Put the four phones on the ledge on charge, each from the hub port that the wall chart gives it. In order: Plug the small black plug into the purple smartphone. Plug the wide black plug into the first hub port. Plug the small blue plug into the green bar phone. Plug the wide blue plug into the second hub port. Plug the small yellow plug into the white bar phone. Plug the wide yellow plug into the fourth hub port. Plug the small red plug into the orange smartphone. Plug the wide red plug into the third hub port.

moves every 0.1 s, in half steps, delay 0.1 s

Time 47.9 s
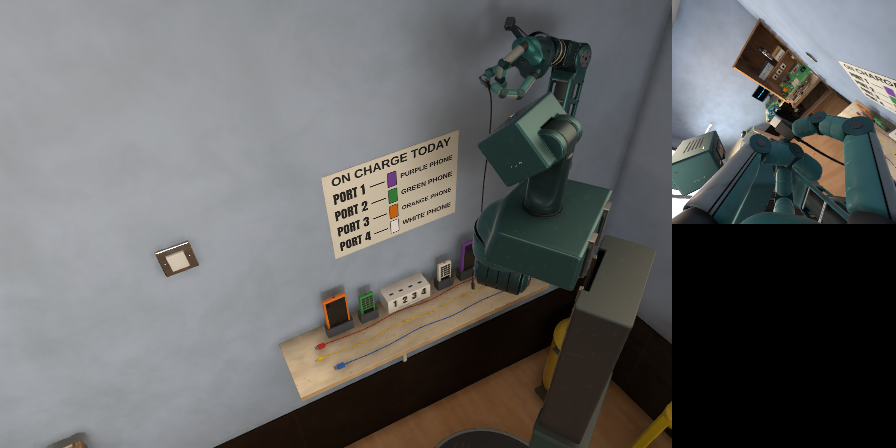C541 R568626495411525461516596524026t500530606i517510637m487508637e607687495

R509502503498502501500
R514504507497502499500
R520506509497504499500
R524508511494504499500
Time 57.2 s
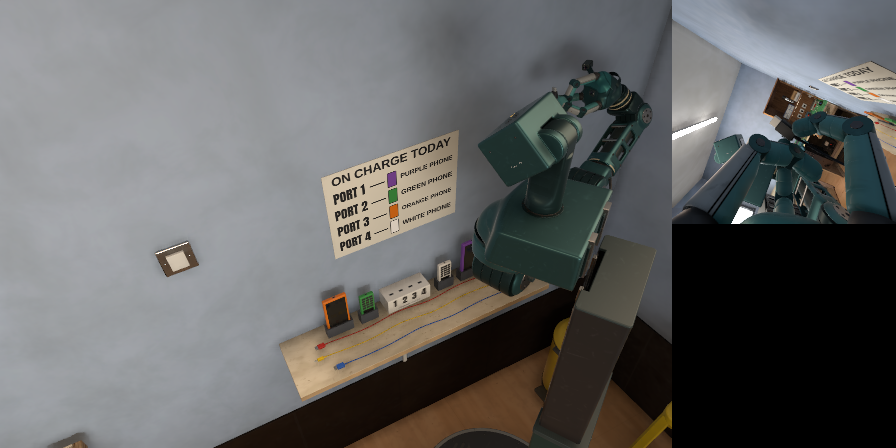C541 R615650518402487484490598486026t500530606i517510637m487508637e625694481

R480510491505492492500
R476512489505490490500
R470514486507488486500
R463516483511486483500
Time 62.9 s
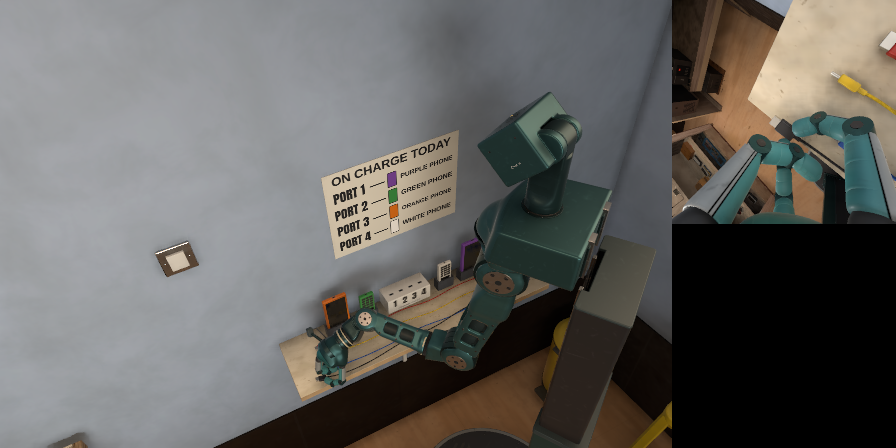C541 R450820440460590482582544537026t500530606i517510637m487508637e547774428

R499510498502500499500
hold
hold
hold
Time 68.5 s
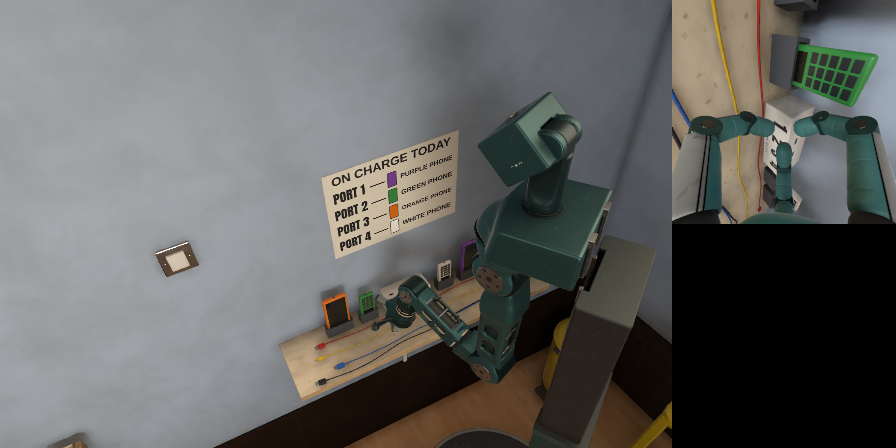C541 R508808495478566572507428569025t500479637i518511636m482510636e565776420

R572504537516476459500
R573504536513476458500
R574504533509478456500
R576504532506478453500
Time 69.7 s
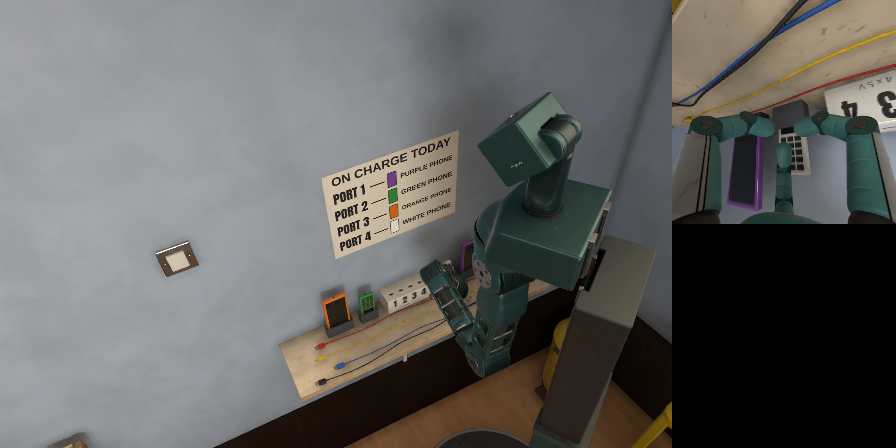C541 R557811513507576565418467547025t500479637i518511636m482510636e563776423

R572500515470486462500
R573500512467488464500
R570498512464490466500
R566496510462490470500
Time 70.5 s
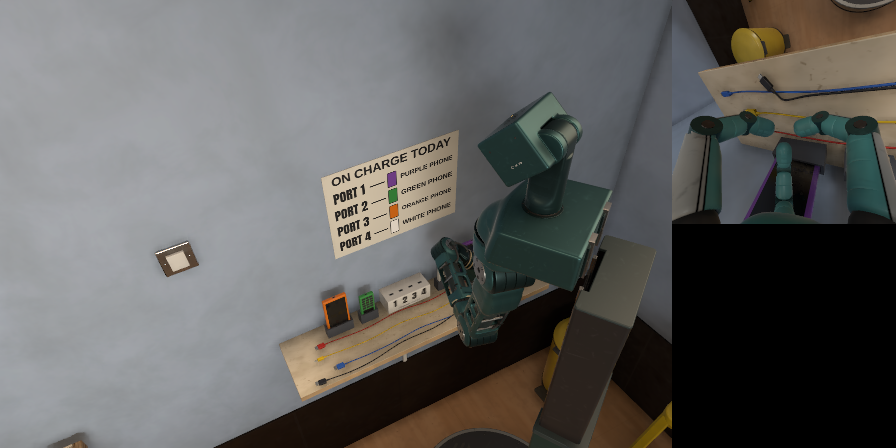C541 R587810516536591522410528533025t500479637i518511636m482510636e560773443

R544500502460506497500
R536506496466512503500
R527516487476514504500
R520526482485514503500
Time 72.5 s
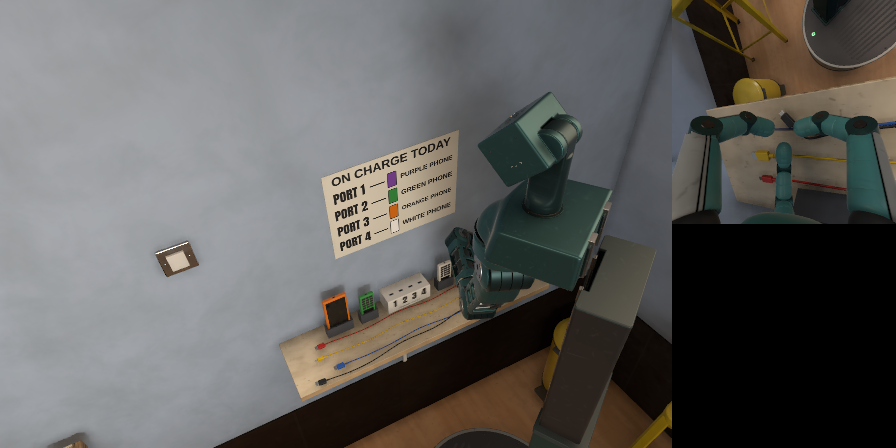C541 R598817512535593487413537532025t500479636i518511636m482510636e564766459

R522526490t500504499i496497498m505497498
R515522493t500499501i501501502m498501502
R509518496
hold
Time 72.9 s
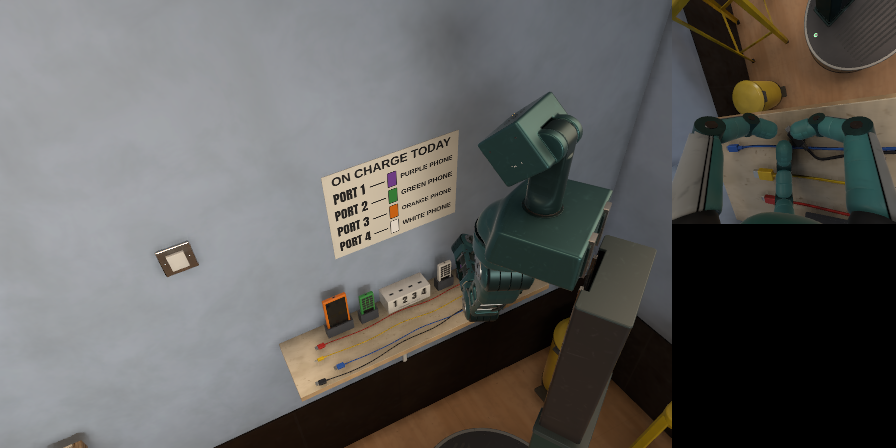C541 R603823510535593487413537532017t500483635i515508635m486508635e566767458

R500502500
R497500502
R493500504
R492500505
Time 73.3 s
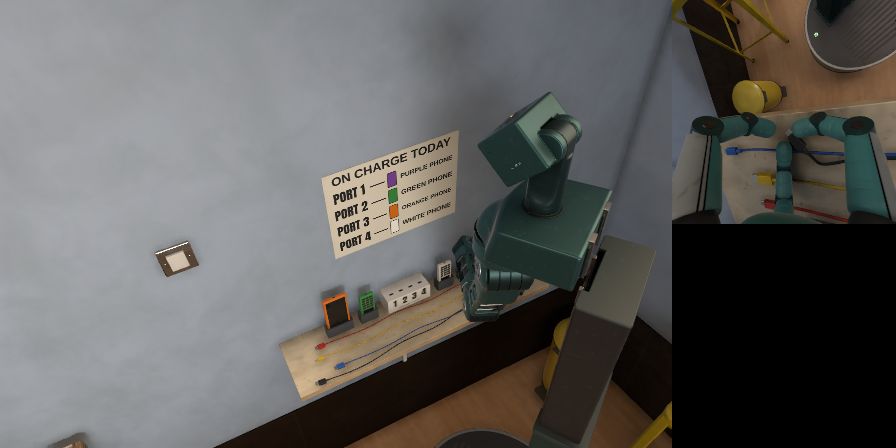C541 R604824510535593487413537532021t500481636i516509636m484509636e566767458

R490500507
R490500507m498501501
R490500507
R493500504
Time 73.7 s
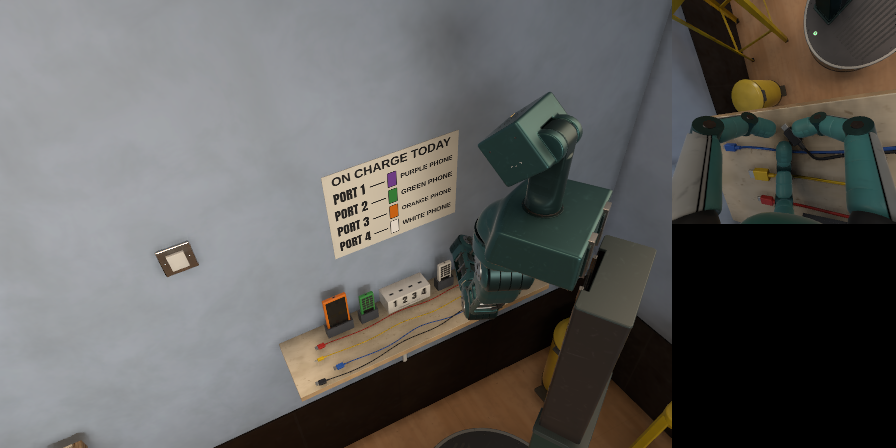C541 R602824511535593487413537532021t500481636i516510636m484509636e565766459

R495500503
hold
hold
hold
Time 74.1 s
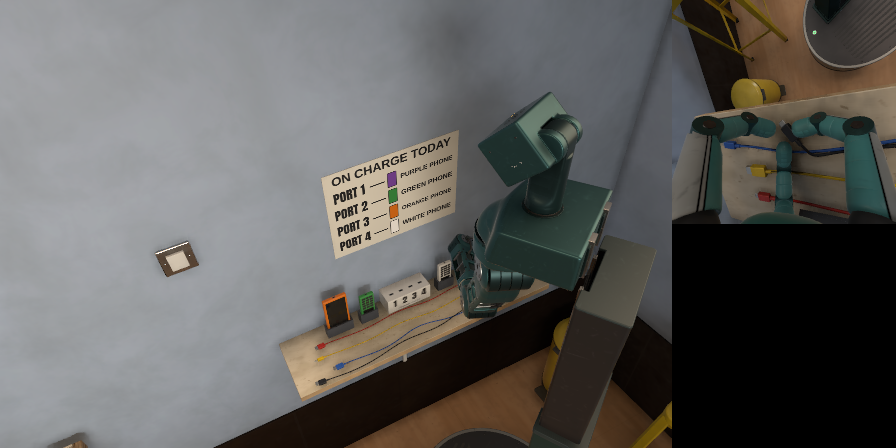C541 R601824512535593487413537532022t500481636i516510636m483510636e565766460

hold
R497502499500502500500
R494502499500504500500
hold
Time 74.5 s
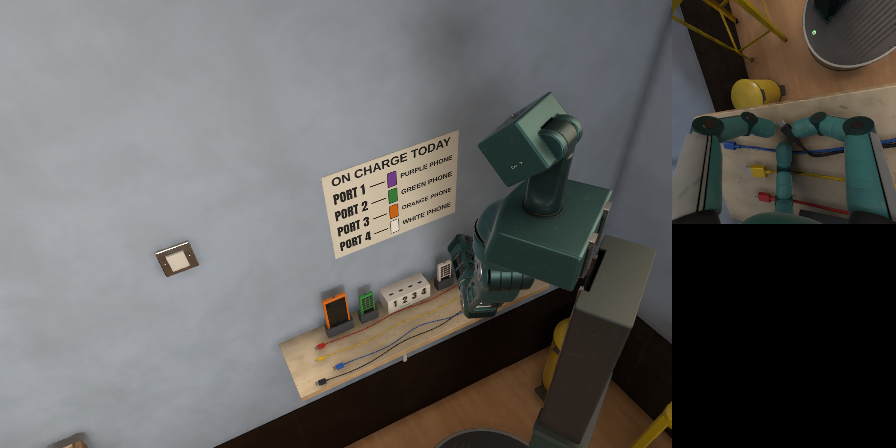C541 R600824512535593487413537533022t500481636i516510636m483510636e565766460

hold
Rm499500501
hold
Rt500503500i498499500m502499501
Rt500505500i496498500m504498500
Ri496498500m504497500
Rt500504500i496498500m505497500
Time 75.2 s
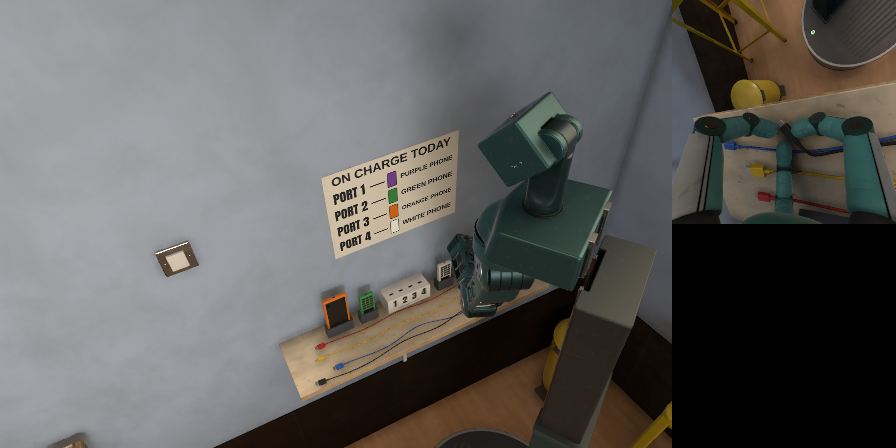C541 R600824512535593487413537533018t500483636i515509636m484509637e564766460

Rt500504500i498499500m502499500
Ri500500499m499500500
Rt500504500i500500499
R500502500t500504500
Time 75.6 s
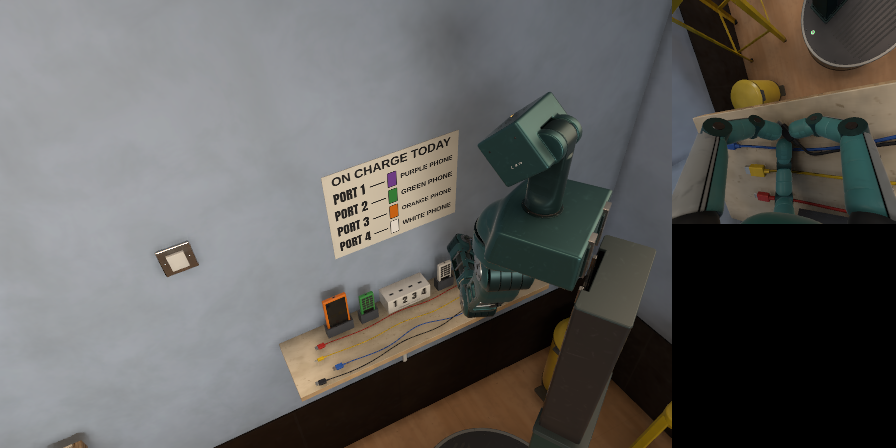C541 R600824512535593487413537533012t500488636i513508637m486508637e564766460

Rt500504500
Rt500504500
Rt500504501
Rt500504501
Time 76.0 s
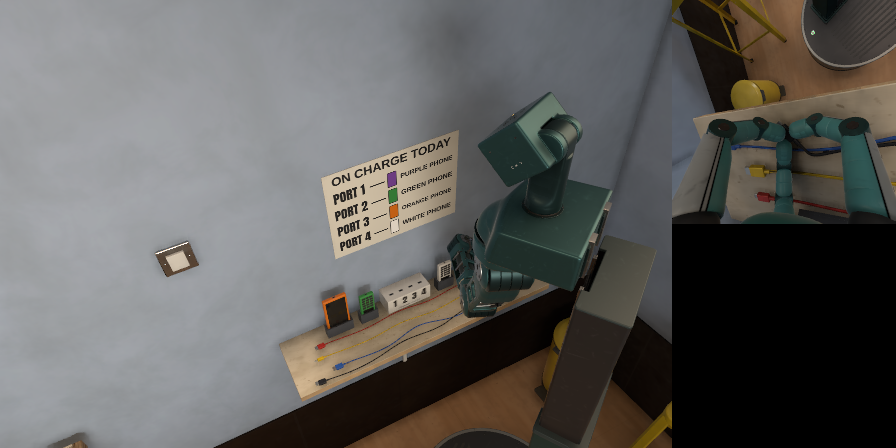C541 R600824512535593487413537533009t500493636i514508636m486508636e564766460

Rt500504501
Rt500504500
Rt500502498i495497497m505497497
Rt500507494i487493491m513493491
Rt500512490i481489484m519489484
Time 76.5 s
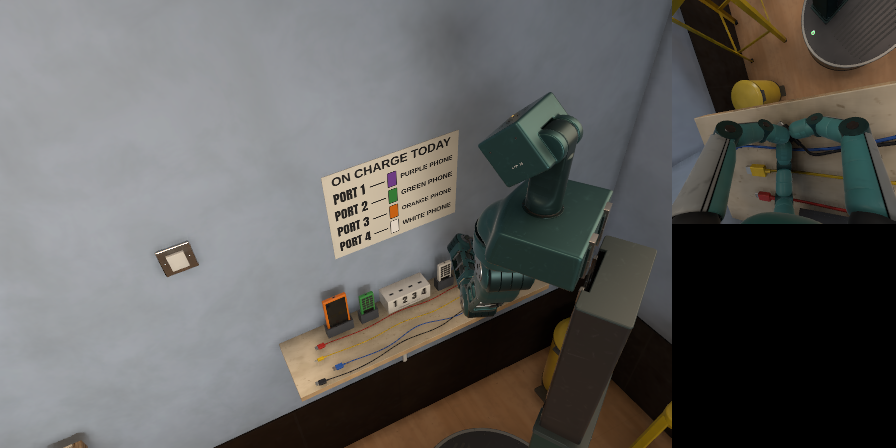C541 R600824512535593487413537533006t500498636i514508636m486508637e564766460

Rt500511490i479488482m520488482
Rt500507495m521488483
Rt500502500i478487482m521488482
Rm522487482
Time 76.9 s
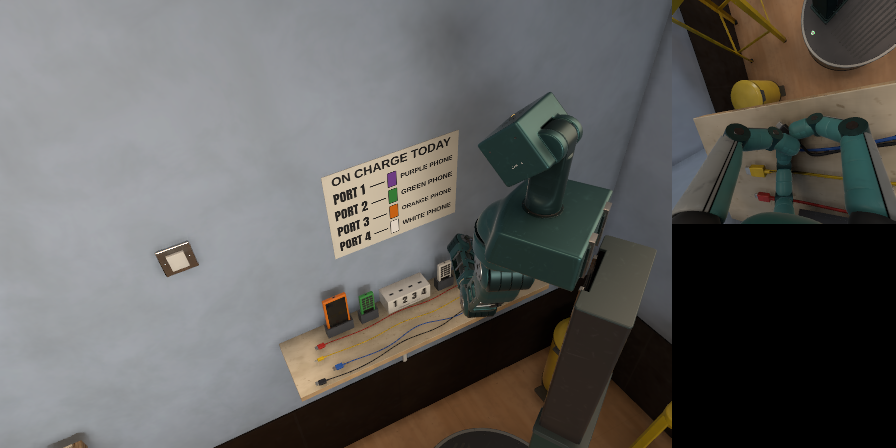C541 R600824512535593487413537533010t500510625i513508636m487508636e564766460

Rt500500501
Rt500501500i477487481
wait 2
Rt500514486i485491489m515492489
hold
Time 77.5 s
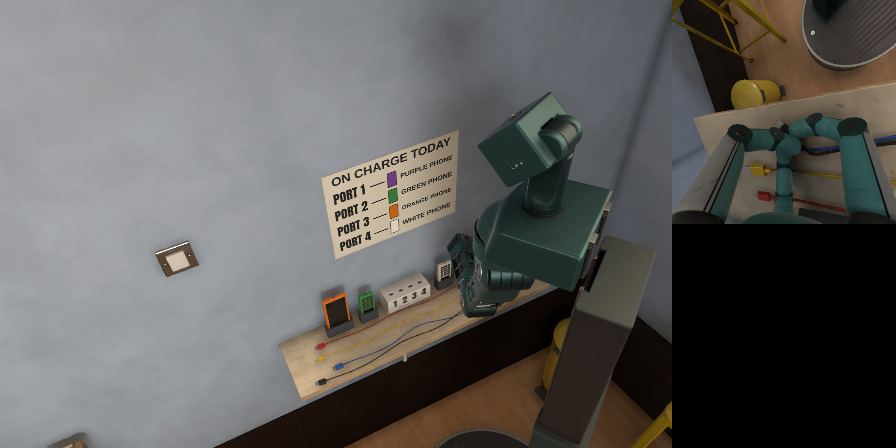C541 R600824512535593487413537533011t500511626i513508637m487508637e564766460

Rt500513486
Rt500508490
Rt500505494
Ri490494494m510494494
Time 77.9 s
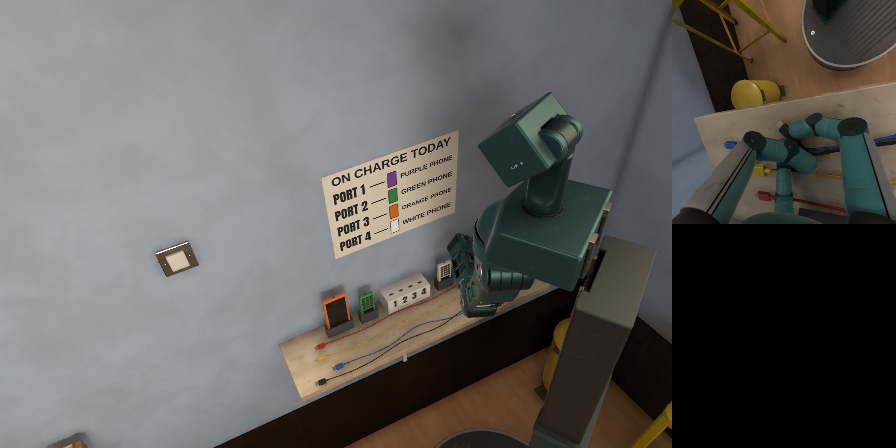C541 R600824512535593487413537533022t500527610i513508637m487508637e564766460

hold
hold
hold
R499490498
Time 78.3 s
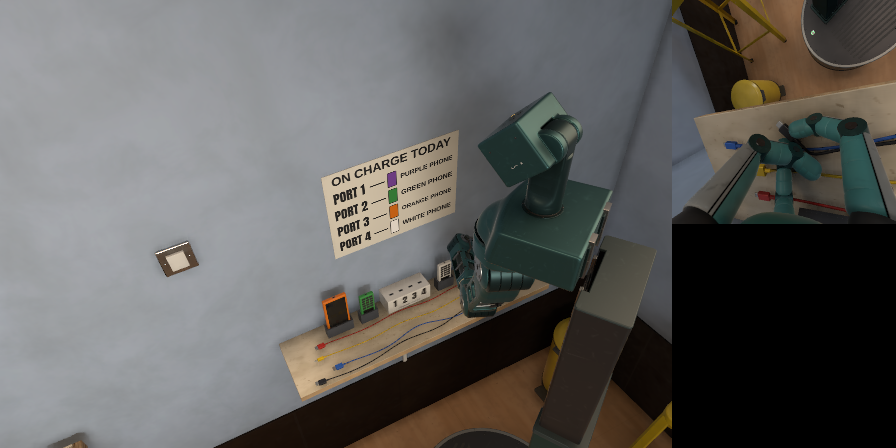C541 R600824512535593487413537533023t500530607i513508637m487508637e564766460

R497472499
R498444504502498499500t500499497
R498426508507496500500t500499498
R499424524520490506500
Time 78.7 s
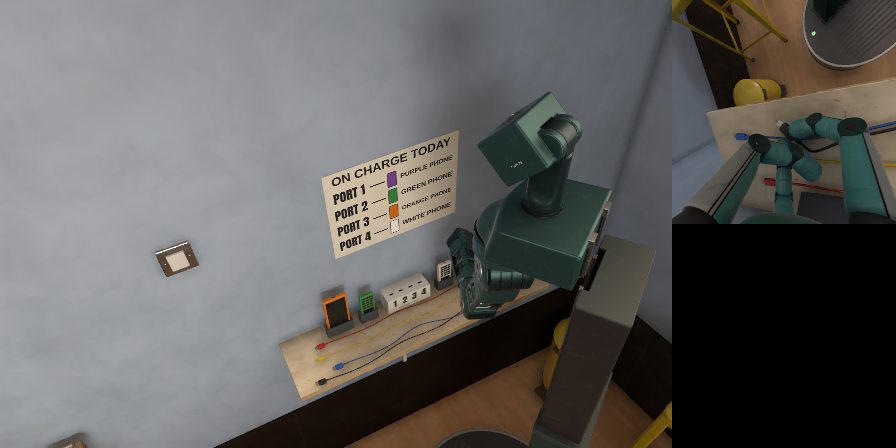C541 R599816513535593488413537533023t500529605i514508638m488507637e564766459

R503432541534488511500
R503442546543492518500t500500501
R498452542545500521500m509495494
R494458535546506523500
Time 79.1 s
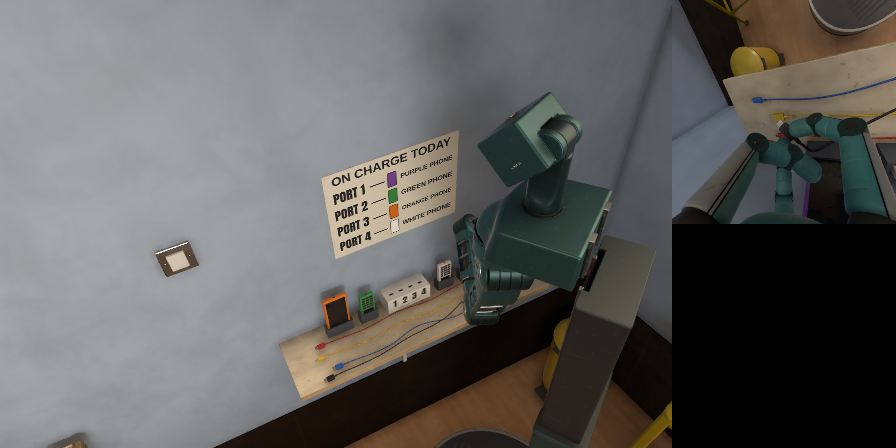C541 R599802521525596514408519534023t500529605i514508638m488507637e566768456

R492460532545508525500
R491460527543508529500
R488460525541510530500
R485460521540510532500
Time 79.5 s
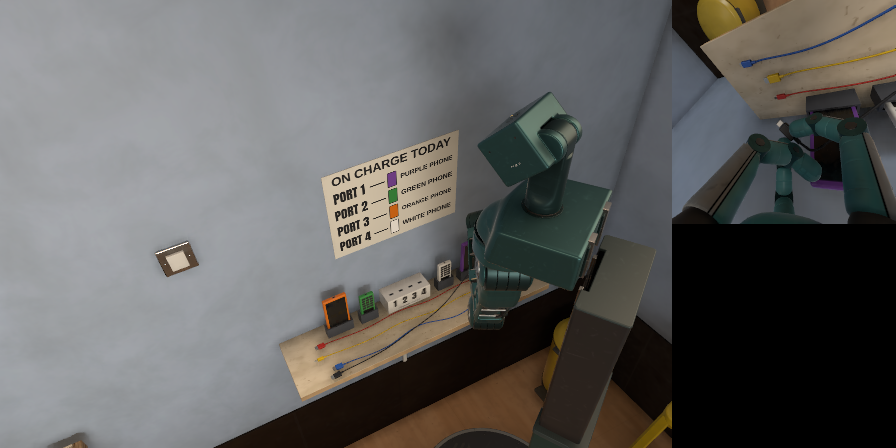C541 R597793529509590543410489541023t500529605i514508638m488507637e568769453

R483460518538510533500
R482456516537510535500
R481456515536512536500
R479456511534510538500
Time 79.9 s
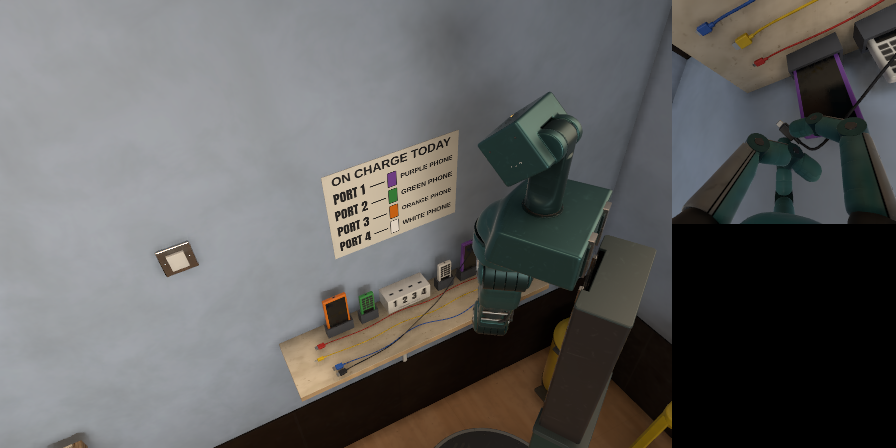C541 R593785533495577564418460541023t500529605i514508638m488507637e570771449

R477456508532510541500
R474456507528510544500
R472460504524508544500
R469466504519506545500
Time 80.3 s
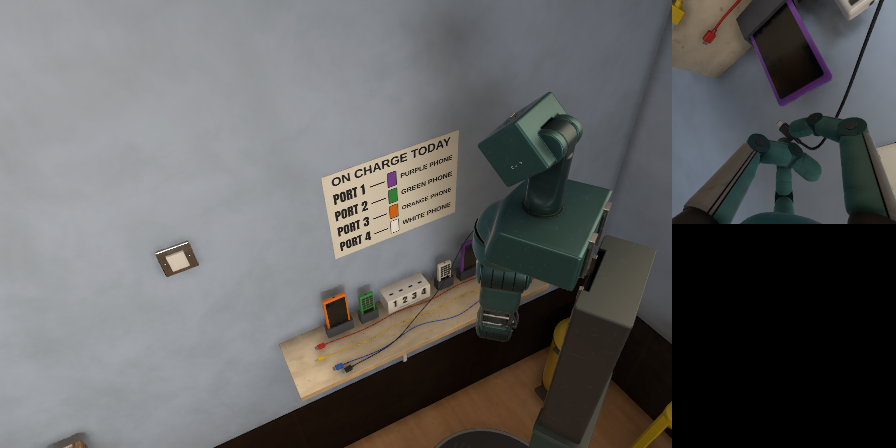C541 R588775535481556581438430534022t500529605i514508638m488507637e572772445

R468474502515506545500
R469494504507504543500
R470512505500502536500
R478530510496502524500
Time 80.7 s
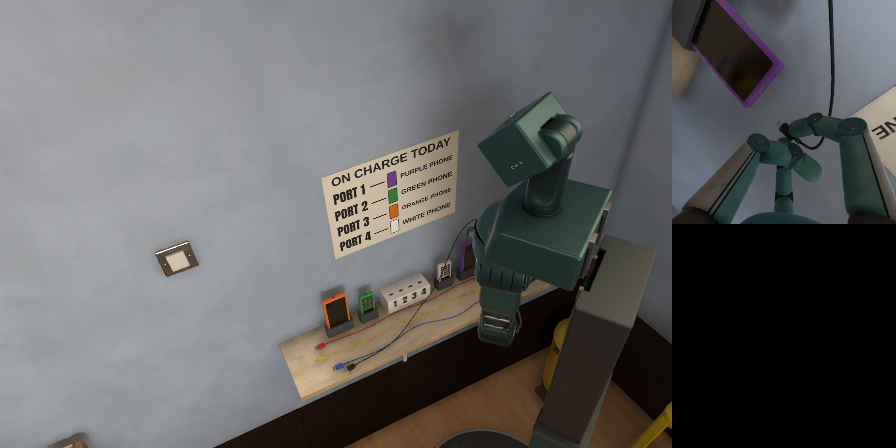C541 R581770536470539587465411528023t500529605i514508638m488507637e573772443

R486540511498500511500
R492538510
R497528507
R499516503
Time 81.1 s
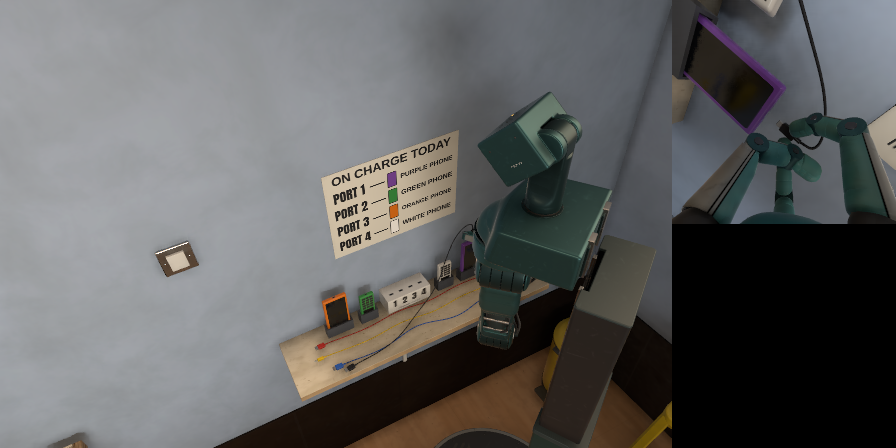C541 R577778539466537586476408530023t500529605i514508638m488507637e572773441

hold
hold
hold
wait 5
R501500497
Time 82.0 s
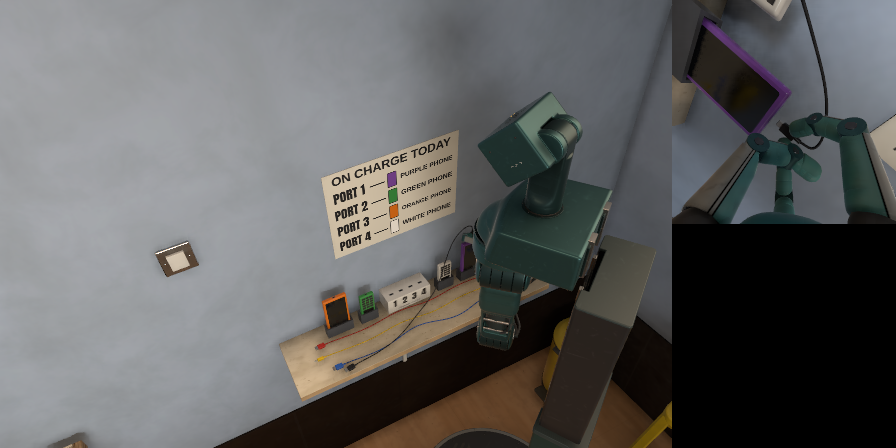C541 R577779539466537586475408530023t500529605i514508638m488507637e572773440

R502502496
hold
R502502499
R500502500
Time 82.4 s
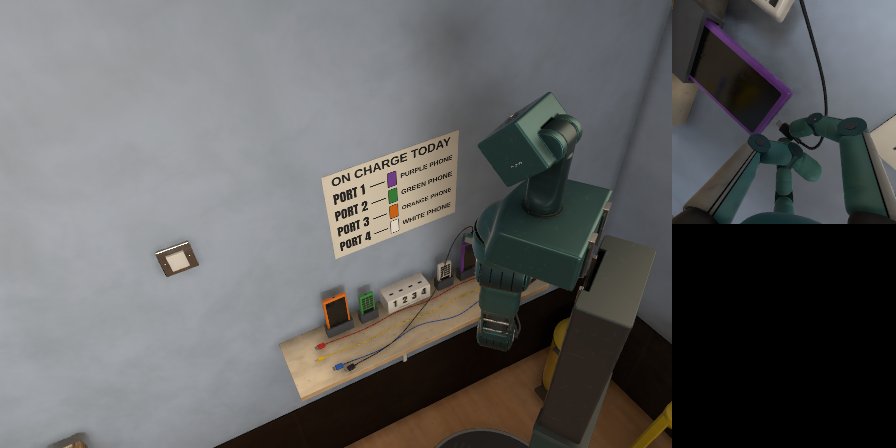C541 R578779538466537586475408530022t500529605i514508638m488507637e572773440

R500504500
hold
R500502500
R500502500
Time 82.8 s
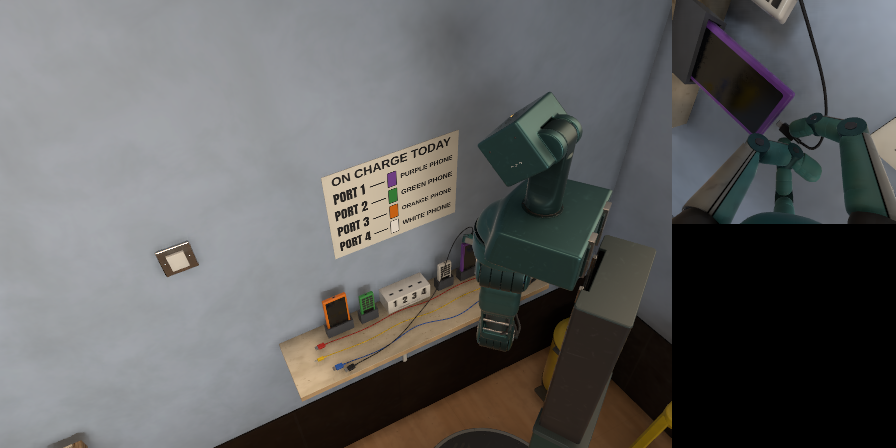C541 R578780538466537586475408530023t500529605i514508638m488507637e572773439

hold
hold
hold
hold
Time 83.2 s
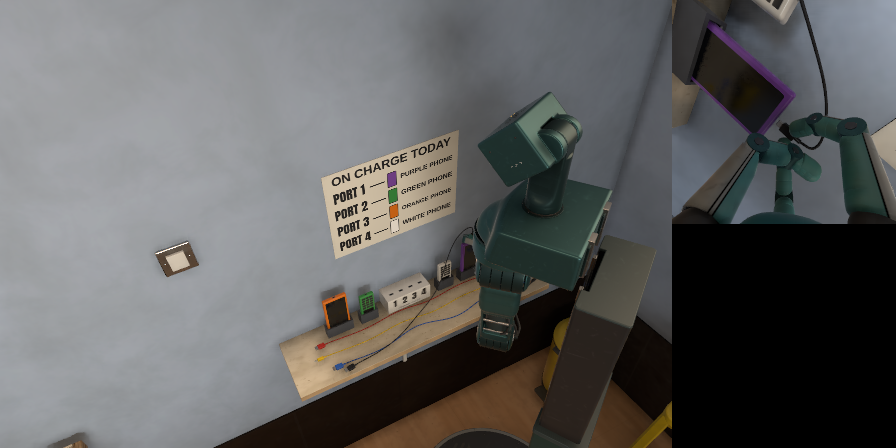C541 R578780538466537586475408530022t500529605i514508638m488507637e572773439

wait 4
R500502500
hold
R502504499
hold
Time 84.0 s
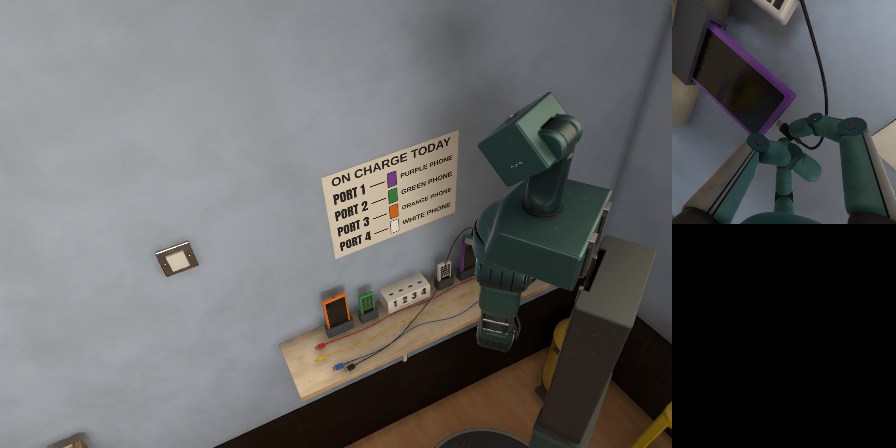C541 R578780538466537586475408530023t500529605i514508638m488507637e572773439

hold
R500502500
hold
R498504501
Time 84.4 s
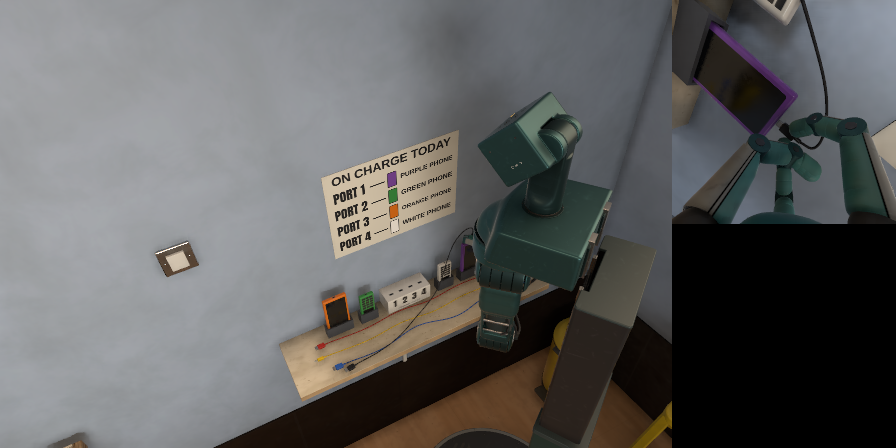C541 R578781538466537586475408530022t500529605i514508638m488507637e572773439

hold
R499504498
hold
R500504500
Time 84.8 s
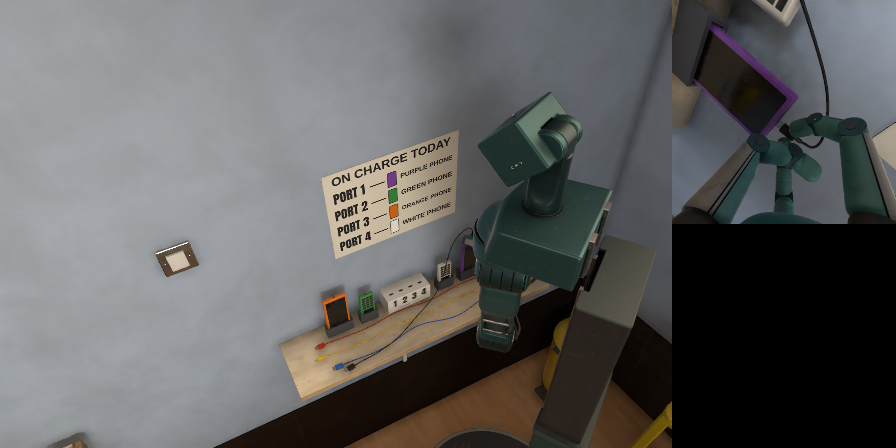C541 R578781538466537586475408530023t500529605i514508638m488507637e572773439

hold
hold
hold
hold
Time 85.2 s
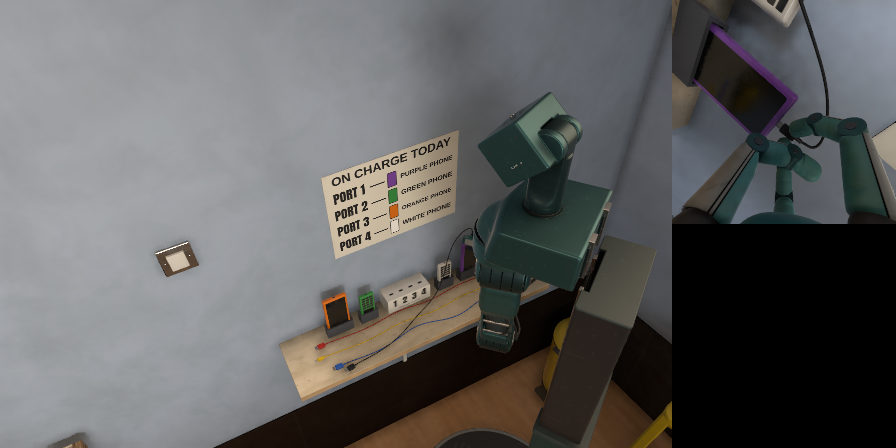C541 R578781538466537586475408530023t500529605i514508638m488507637e572773439

hold
R500498500
R500494500
R501494502
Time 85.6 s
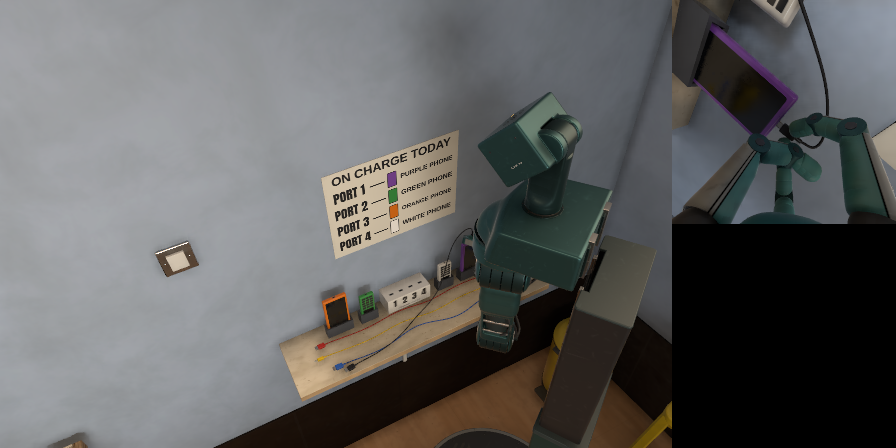C541 R578781538466537586475408530023t500529605i514508638m488507637e572773439

hold
hold
hold
hold
hold
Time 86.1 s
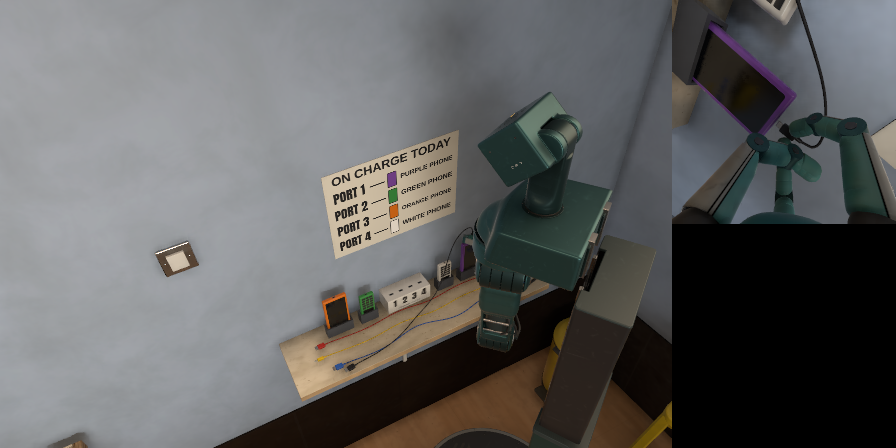C541 R578780538466537586475408530023t500529605i514508638m488507637e572773439

hold
hold
hold
R500502500509496506500
R498502501518492512500
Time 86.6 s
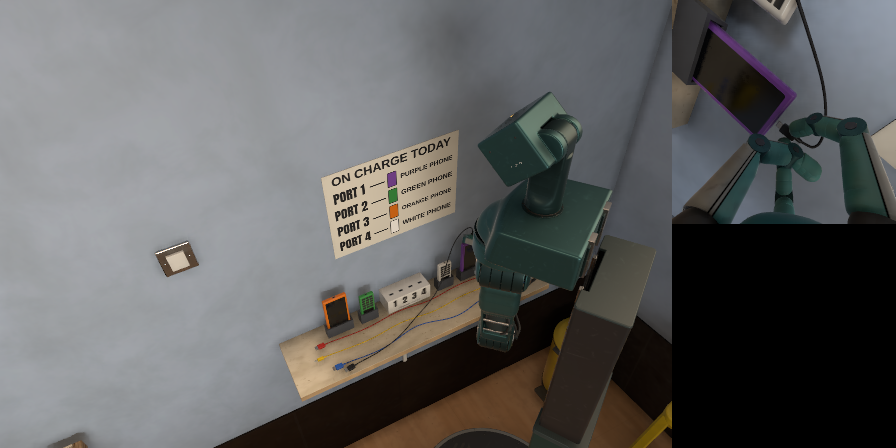C541 R578780538466537586475408530023t500529605i514508638m488507637e572773439

hold
R501502497505498504500
hold
hold
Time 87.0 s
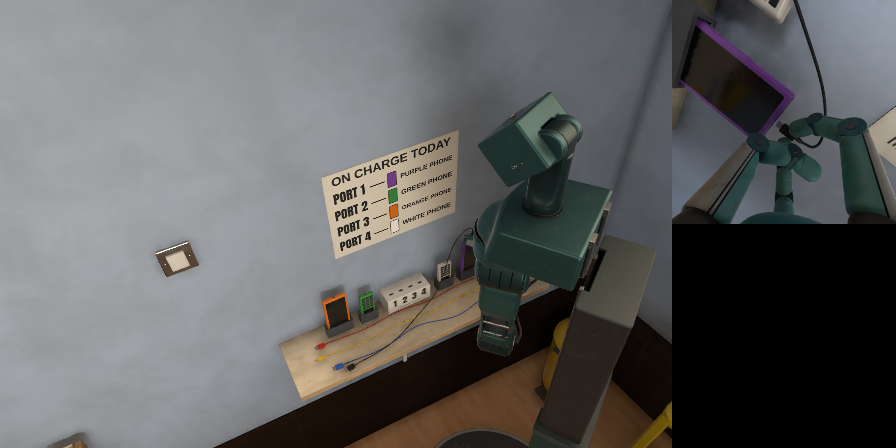C541 R578780538461528588480405522023t500529605i514508638m488507637e572774436

hold
hold
hold
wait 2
R498500501
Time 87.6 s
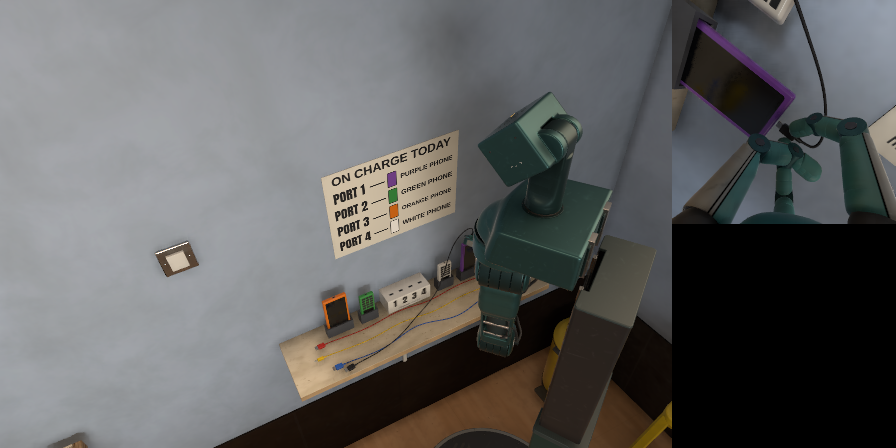C541 R578781538461528588480404522023t500529605i514508638m488507637e572774436

R499500503
hold
R500502500
hold
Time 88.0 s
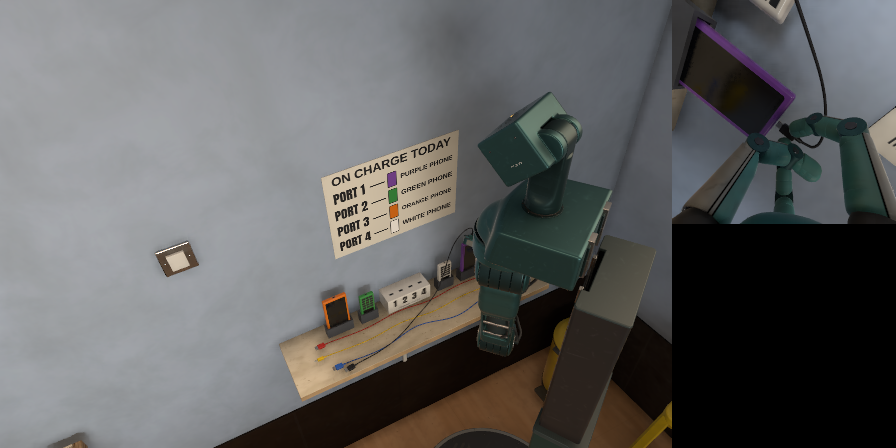C541 R578781539461528588480404522023t500529605i514508638m488507637e572774436

hold
R500502500
hold
R500502500
R500504500
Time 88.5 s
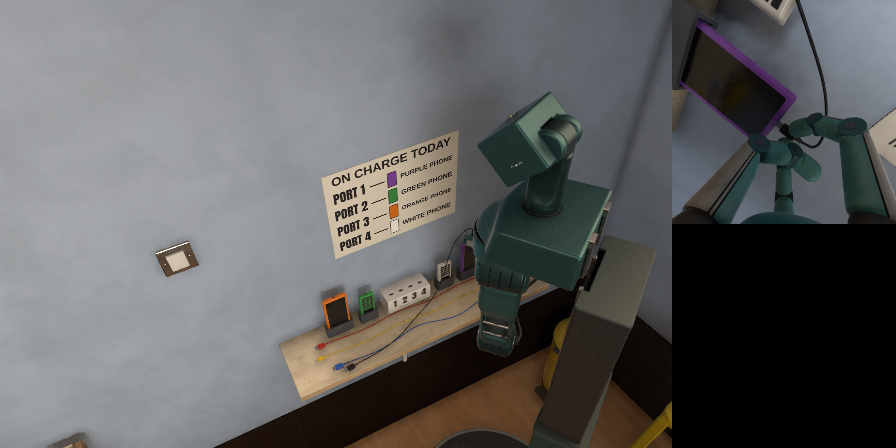C541 R578781538461528588480404521022t500529605i514508638m488507637e572774436

hold
R500506500
hold
hold
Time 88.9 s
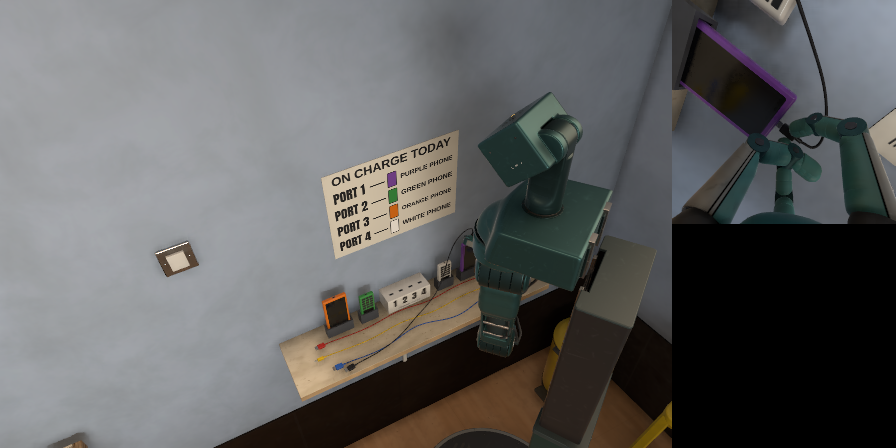C541 R578781538461527588480404521023t500529605i514508638m488507637e572774436

hold
hold
hold
hold
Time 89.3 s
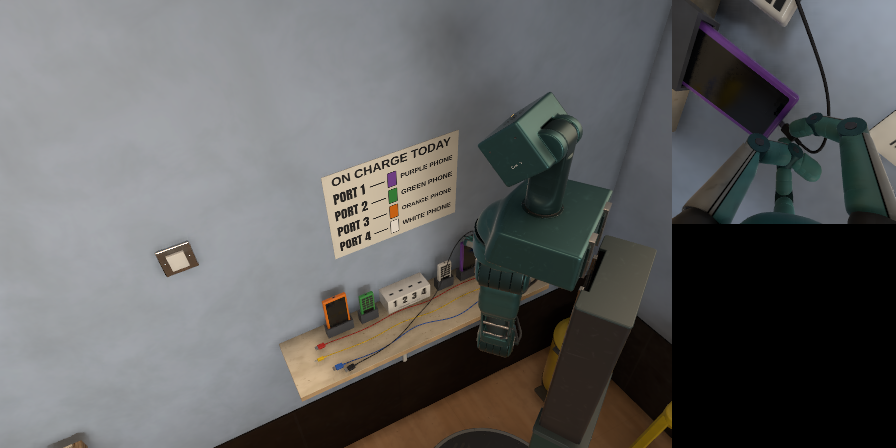C541 R578782538461528588480404521022t500529605i514508638m488507637e571774436

R498494501
R498488501
hold
hold
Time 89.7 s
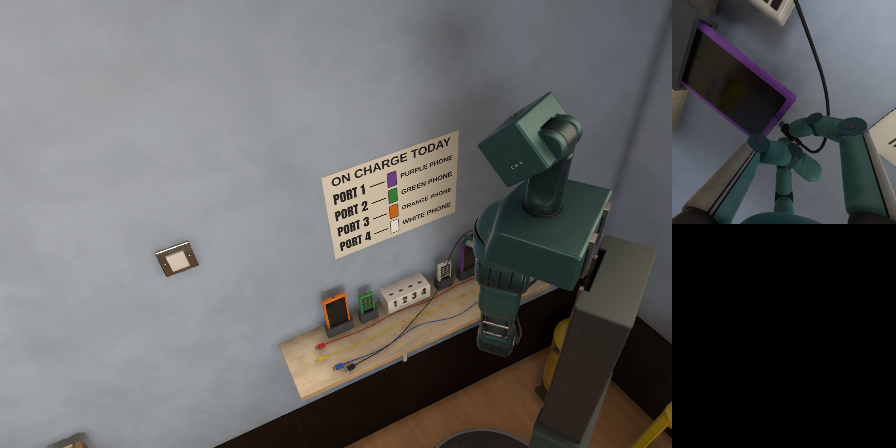C541 R578781538461528588480404522023t500529605i514508638m488507637e572774436

hold
hold
hold
hold
